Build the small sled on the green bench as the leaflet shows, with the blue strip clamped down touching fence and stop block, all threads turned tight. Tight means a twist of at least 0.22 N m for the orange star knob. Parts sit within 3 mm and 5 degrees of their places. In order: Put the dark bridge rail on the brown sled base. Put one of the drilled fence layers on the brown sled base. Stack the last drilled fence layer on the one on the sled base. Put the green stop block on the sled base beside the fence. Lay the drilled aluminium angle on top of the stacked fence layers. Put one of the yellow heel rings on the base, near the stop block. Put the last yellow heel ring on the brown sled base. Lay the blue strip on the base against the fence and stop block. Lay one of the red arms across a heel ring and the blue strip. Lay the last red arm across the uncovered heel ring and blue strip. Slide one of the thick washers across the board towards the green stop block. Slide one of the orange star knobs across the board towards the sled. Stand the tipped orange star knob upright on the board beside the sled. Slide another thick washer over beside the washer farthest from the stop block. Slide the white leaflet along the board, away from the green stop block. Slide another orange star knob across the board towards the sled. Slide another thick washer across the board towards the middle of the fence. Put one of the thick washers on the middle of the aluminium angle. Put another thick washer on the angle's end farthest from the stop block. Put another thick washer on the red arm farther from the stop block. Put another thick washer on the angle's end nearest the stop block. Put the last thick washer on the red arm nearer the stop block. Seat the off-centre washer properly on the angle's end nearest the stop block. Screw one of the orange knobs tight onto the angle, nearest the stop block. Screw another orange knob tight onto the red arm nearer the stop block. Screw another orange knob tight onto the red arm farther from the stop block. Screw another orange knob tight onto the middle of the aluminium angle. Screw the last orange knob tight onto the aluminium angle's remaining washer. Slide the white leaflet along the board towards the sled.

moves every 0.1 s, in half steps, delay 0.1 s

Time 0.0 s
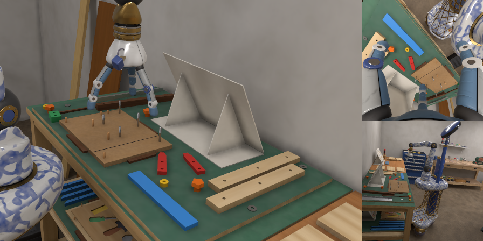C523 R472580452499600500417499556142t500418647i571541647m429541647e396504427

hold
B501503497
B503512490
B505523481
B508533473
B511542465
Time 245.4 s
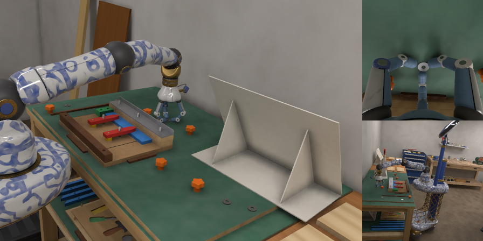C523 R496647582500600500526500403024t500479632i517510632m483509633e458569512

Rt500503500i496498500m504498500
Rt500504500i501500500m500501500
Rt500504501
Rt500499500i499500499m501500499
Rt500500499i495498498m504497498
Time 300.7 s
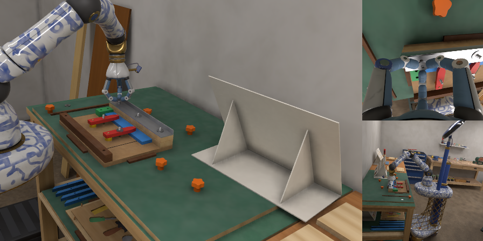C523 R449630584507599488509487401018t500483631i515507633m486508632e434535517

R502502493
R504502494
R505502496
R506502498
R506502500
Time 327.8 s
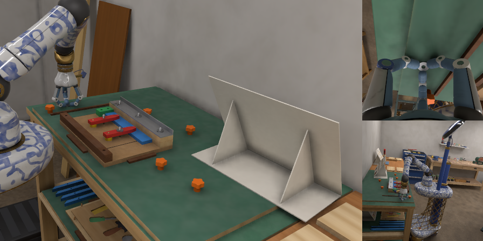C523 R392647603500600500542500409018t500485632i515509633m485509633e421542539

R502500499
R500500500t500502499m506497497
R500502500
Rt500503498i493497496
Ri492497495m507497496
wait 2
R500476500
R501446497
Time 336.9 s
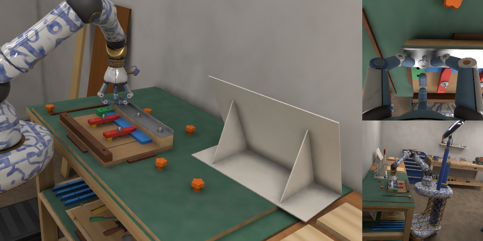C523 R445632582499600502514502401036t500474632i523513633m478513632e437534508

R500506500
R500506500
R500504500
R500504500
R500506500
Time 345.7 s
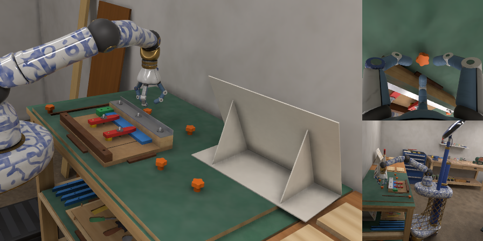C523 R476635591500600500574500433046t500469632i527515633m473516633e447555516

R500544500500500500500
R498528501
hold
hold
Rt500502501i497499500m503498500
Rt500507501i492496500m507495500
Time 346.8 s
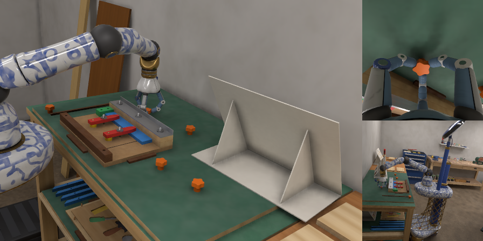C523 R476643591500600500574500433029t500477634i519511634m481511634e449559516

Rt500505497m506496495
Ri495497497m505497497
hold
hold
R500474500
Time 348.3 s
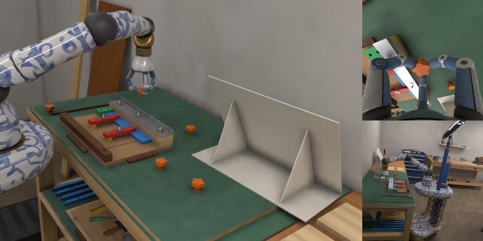C523 R470622590500600500598500478028t500477632i519511631m481511631e446550512

R487498498501428502500
R487498498499428503500
R487498498498428501500
R487498498498428501500
R485498499501428502500
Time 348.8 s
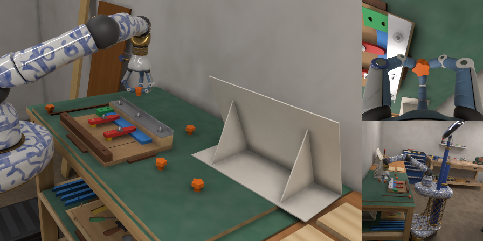C523 R466621590500600500587500550028t500477632i519511631m481511631e448552510

R485500499501428502500
R484500497498428501500
R482500498498428501500
R480502499498430501500e509516495
R485502499500446500500e525556493
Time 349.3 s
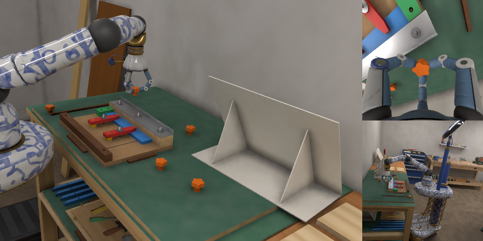C523 R462621589500600500536500593028t500477632i519511631m481511631e449554508

R486502503500462500500e542634504
R499500498m504496498e534652511
R507502495e513590512
hold
R500500500
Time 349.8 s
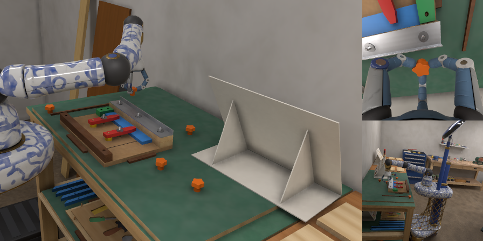C523 R460621589499600500507500600028t500477632i518511631m481511632e456578509

hold
hold
hold
Ri496497499
R500496506501500497500
R503488514502500495500e495474508
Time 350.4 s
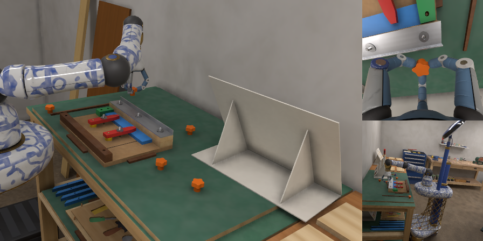C523 R460621589500600500507500600028t500477632i518511631m481510632e456578509

R504480524503500490500e489456510
R507474530503500484500e484446514
R509468535505500479500e478432516
R511462536507498474500e471416513
R510460534508496469500e462406507
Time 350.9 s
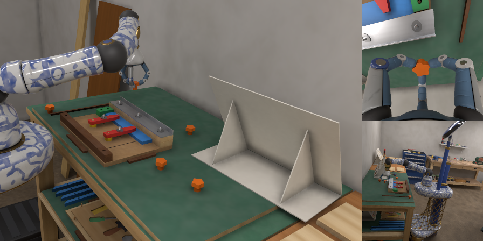C523 R462616596511599502507497600028t500477632i518511632m481510632e453567513

R512460527508492465500e455400499
R514460516512488464500e450394484
R515462501514486463500e443392472
R519462487514484463500e434392465
R520462480513482465500e424398460
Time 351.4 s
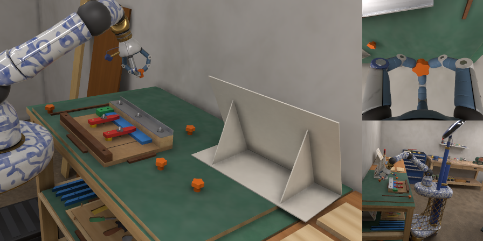C523 R467606602541590514496486599028t500477632i518511632m481510632e440540512

R519458472514482467500e415404459
R517456464514482469500e408414459
R516458458514484474500e403426463
R513460453513486476500e403438467
R509460450511490477500e406450470
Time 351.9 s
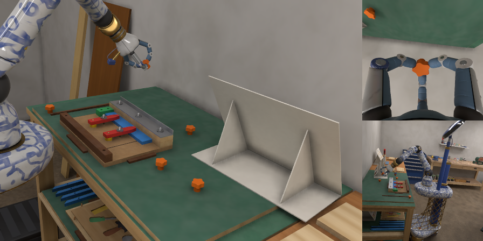C523 R472595595562571533476478594028t500477632i518511632m481510632e417516502

R505462449510492481500e414462474
R502468454509494484500e428472477
R501474461507496489500e444482482
R500482472505498492500e462488488
R499490481i496496497
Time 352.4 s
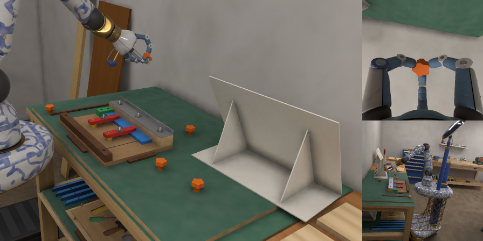C523 R474585583570557544465474590028t500477632i518511632m481510632e396506495

R501494491501500497500
R501498497
R500500500
hold
hold
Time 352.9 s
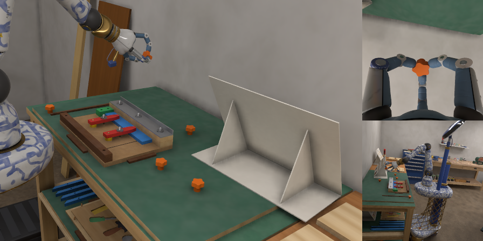C523 R474584580571554545464474590028t500477632i518510632m481510632e393505494

R503492508500494494500
R504482518498488488500
R503474526496482482500
R500470534496478478500
R497472537496476478500
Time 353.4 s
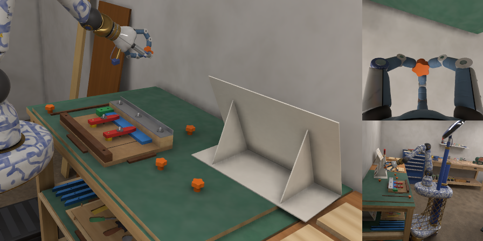C523 R475580583572549549455478587028t500477632i518510632m481510632e393505494

R493474539497474480500
R488476538495472481500
R485480540492472479500
R483486540491470480500
R481490541491470482500
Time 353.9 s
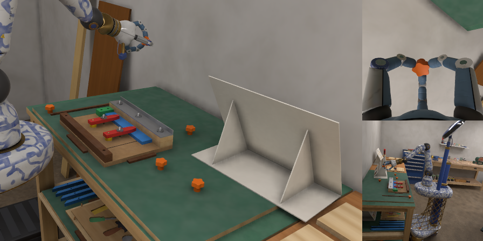C523 R472573595566538565431496572028t500477632i518510632m481510632e395506494

R477496536490470484500
R476502534486470486500
R479512531483472489500
R479520529482474492500
R482536521476478498500
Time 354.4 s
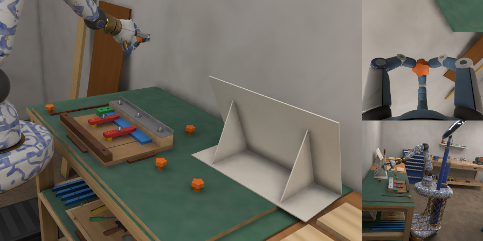C523 R465574605551539576415513551028t500477632i518510632m481510632e400507494

R486550514472482504500
R486556503469486507500
R485554495469486507500
R482550492469486507500
R483550487469486507500
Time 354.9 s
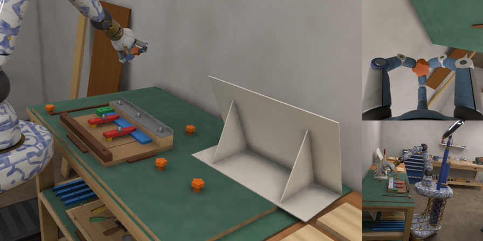C523 R461587607539558571408521533028t500477632i518510632m481510632e402509500

R481548488469484507500
R482548485469484507500
R482544485470484507500
R482542485472482504500
R484538485472482504500
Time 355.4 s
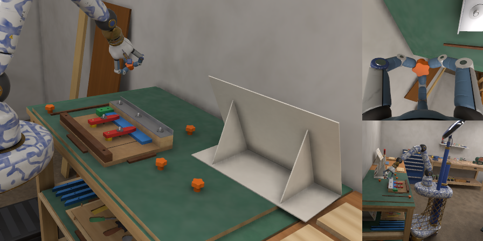C523 R455602602524580555403522511028t500477632i518510632m481510632e401510507

R483540483470480507500
R485536482470480507500e508514527
R485534482472480504500e508514527
R485530482472480504500e511514524
R486530480472480504500
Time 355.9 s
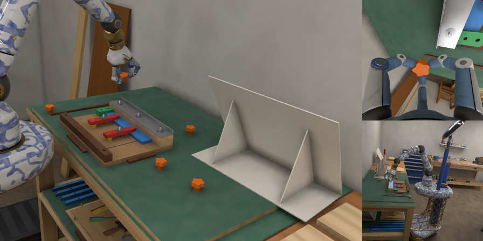C523 R450612597513593536402518487028t500477632i518510632m481510632e404514513

R487528481472478506500
R487526481472478506500
R488524479474476505500
R488520479474478503500
R489516483478480504500
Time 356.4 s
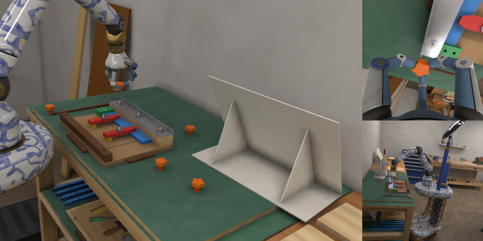C523 R447619590503599513407508464028t500477632i518510632m481510632e408518519

R491512488482484504500
R495508491488490502500
R496506495492494501500
hold
hold
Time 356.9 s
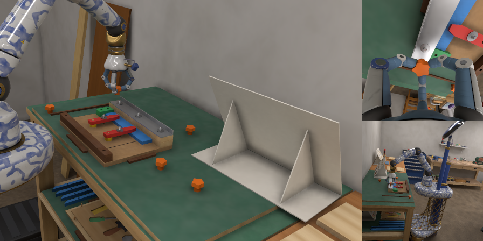C523 R445622588500600501412501453028t500477632i518510632m481510632e410521523

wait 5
R501500497500498500500
R504502494
R506504493498498501500
R506506493498496501500
R505506492
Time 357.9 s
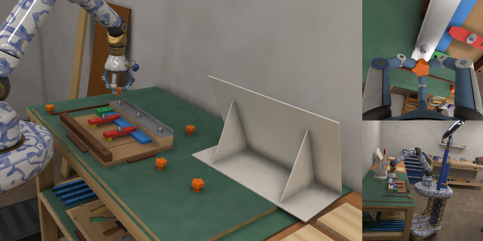C523 R446622587500600500412500452028t500477632i518510632m481510632e410521523

R505506492500496500500
R505504492500496500500
R506506493t500505497m503496498
R505506492498496501500
R505506492
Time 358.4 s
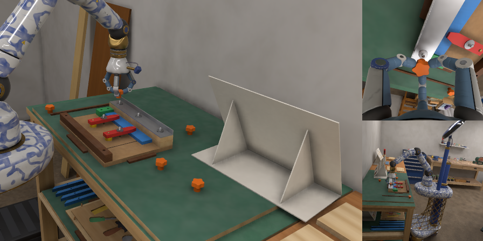C523 R447624585500600500414500449028t500477632i518510632m481510632e411522523

R506506493
R504508494499498498500
R501510497
R500510500
R500510500
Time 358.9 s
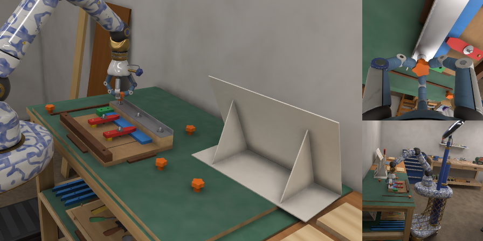C523 R448626583500600499415500447028t500477631i518510632m481510632e412522523

R500498500
hold
hold
hold
hold
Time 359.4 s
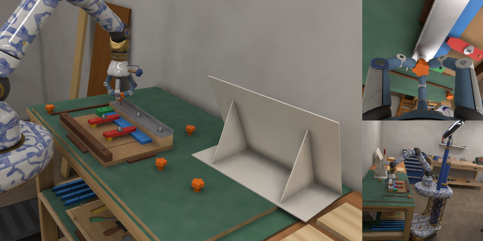C523 R448626583500600499415500447028t500477631i518510631m481510632e412522523

hold
hold
R501502502
R501504504
R501506502
R498504501
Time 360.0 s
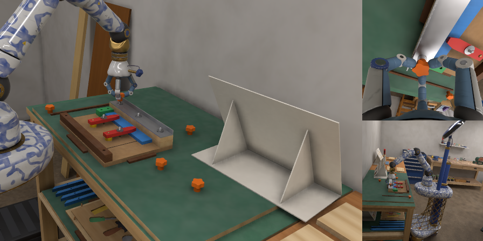C523 R449627583500600498415499447028t500477631i518510631m481510632e413523524

R498500501
R496498501
R497500499
R499502496
Ri497497499m505496497
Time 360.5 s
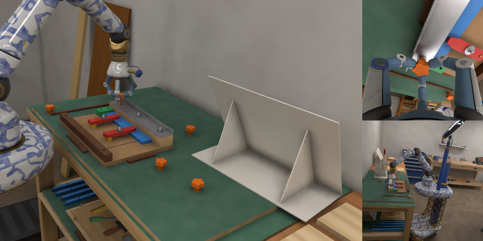C523 R448627583500600499415500447028t500477631i518510631m480510632e412522523

R501502497
hold
R502502499
R502502499
R503504501
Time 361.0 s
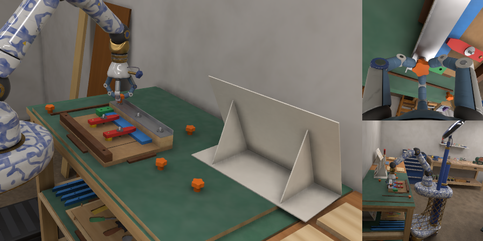C523 R448628583500600499415499447028t500476631i519510632m481510632e413523523

Rt500504498i497497498m503497499
R503502503m503497498
R501502504t500504498i496496497
R501502504m504496498
R501502502
R498502501
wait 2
R500500500
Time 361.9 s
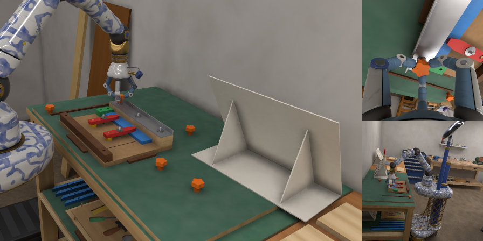C523 R448628583500600499415500448028t500477631i519510631m481510631e413523523

hold
hold
hold
R500500500
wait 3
R501500502500528500500
R499502504501558502500t500507497i492495495m506494497
R499502504500586500500t500508496i490494494m508493495
R499502504500604500500
R501502504500614500500
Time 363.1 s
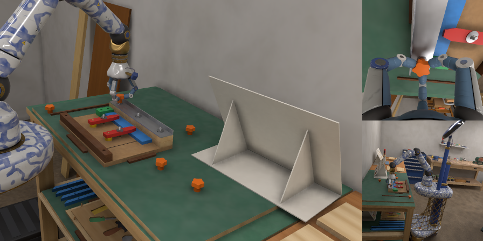C523 R448628583499600499402499482028t500477631i519510631m482510631e411523525

R502502506500616500500i489495494m507493496
R504502505500614500500
R504500505500614500500e478504521
R504500505500614500500
R506502504500616500500
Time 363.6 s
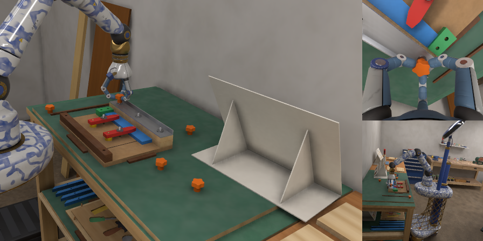C523 R448628584498600499436499577027t500477631i519510631m483510631e406523530

R507502502501616502500
R507502502501614502500
R507502502500614500500e476506522
R506502500500616500500
R506502498500616500500m506493496
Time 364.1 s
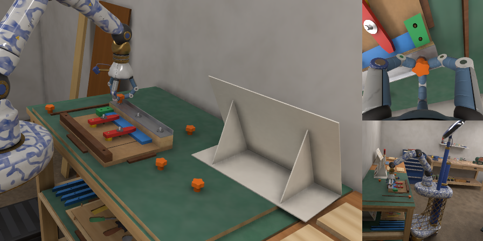C523 R449628584498600501535500594027t500476631i519509631m483510631e401524534

R508500497500614500500
R505502496500614500500
R505502496500616500500
R504502494500616500500e472514523
R502500495500616500500
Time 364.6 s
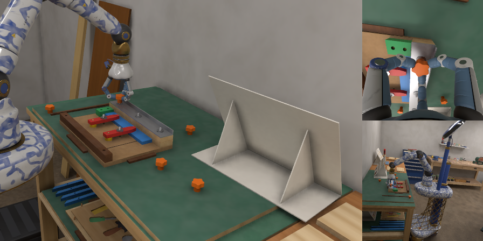C523 R449628584499600501599501515027t500476631i518509631m482509631e395526539

R502500495500616500500
R501502496500614500500
R501502496500614500500
R499500496500614500500
R499502496499614498500e467524527
